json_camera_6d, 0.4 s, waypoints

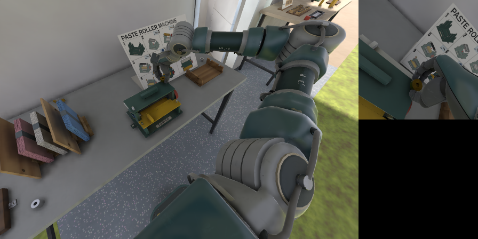R -75 -189 590, 0 55 83, -72 -58 39, 21, tips 16 28 124, 24 64 125, 6 64 125, -10 40 64, -21 39 58. Base. Head -39 57. Camera 547, 0 -55 -84
{"arm": {"position": [-0.075, -0.189, 0.590], "rotation": [-0.693, 0.602, -0.397, -0.721, -0.575, 0.387], "gripper": 0.021, "thumb": [0.016, 0.028, 0.124], "index": [0.024, 0.064, 0.125], "middle": [0.006, 0.064, 0.125], "ring": [-0.010, 0.040, 0.064], "little": [-0.021, 0.039, 0.058]}, "base": [0.000, 0.000, 0.000], "head": [-0.685, 0.989]}

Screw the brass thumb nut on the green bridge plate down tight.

{"arm": {"position": [-0.076, -0.189, 0.591], "rotation": [-0.956, 0.250, -0.152, -0.292, -0.795, 0.531], "gripper": 0.005, "thumb": [0.017, 0.042, 0.120], "index": [0.023, 0.057, 0.123], "middle": [0.006, 0.057, 0.123], "ring": [-0.010, 0.040, 0.060], "little": [-0.020, 0.039, 0.055]}, "base": [0.000, 0.000, 0.000], "head": [-0.685, 0.989]}
